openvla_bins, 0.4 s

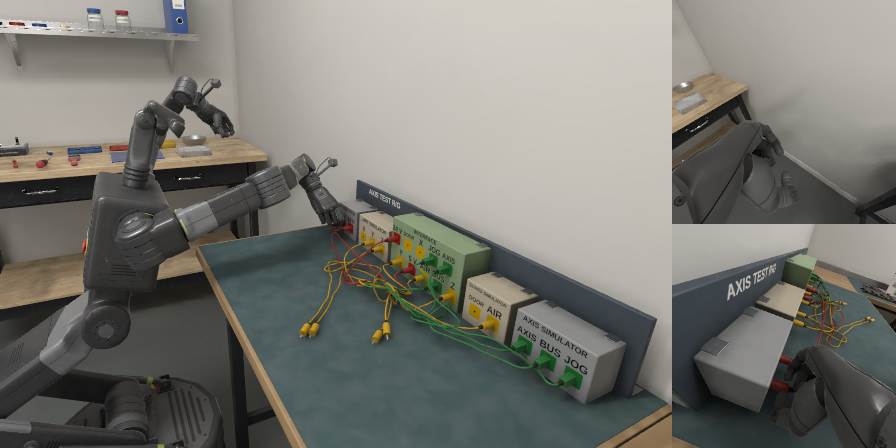R 5 3 1410, 30 83 47, 43 32 -84, 8, tips 18 31 105, 18 64 107, 6 43 73, -10 40 65, -21 39 59. L -380 -312 1547, 46 85 25, -12 34 -93, 14, tips 17 -27 107, 18 -67 108, 6 -44 74, -10 -40 66, -22 -39 59. Base. Camera 531, 2 -94 -35

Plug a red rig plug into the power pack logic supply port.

129 132 130 128 128 128 28 128 130 128 128 127 128 128 128 128 128 128 128 128 128 128 128 128 128 128 128 128 36 128 128 128 128 128 128 128 128 128 128 128 128 128 128 128 128 128 128
